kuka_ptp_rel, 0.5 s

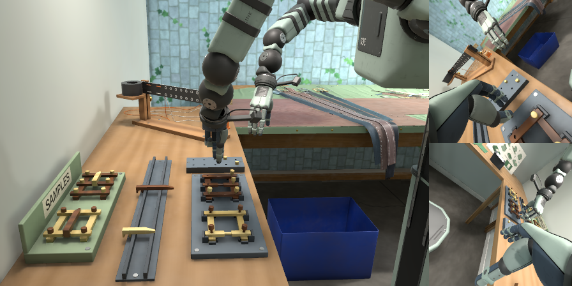R joints 105 77 46 131 31 2 -115, 328 -208 68, -1 0 -100, 36 93 -1, 81, tips 13 -10 103, 18 89 104, 3 90 105, -11 90 102. L joints 115 -11 0 95 -40 -5 -65, 454 7 61, 0 0 -100, -8 100 0, 15, tips 13 -26 105, 20 -53 105, 5 -54 105, -8 -34 56. Torso joints 817. Base. Camera 440 859 399, 3 -94 -34, -100 -3 1

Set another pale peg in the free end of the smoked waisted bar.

R: PTP_REL {A1 -0.03, A2 -0.20, A3 0.03, A4 0.03, A5 -0.03, A6 0.12, A7 0.18}
L: PTP_REL {A1 -2.45, A2 -8.00, A3 6.56, A4 -5.85, A5 6.39, A6 2.47, A7 8.23}
L: GRIP(15.1)
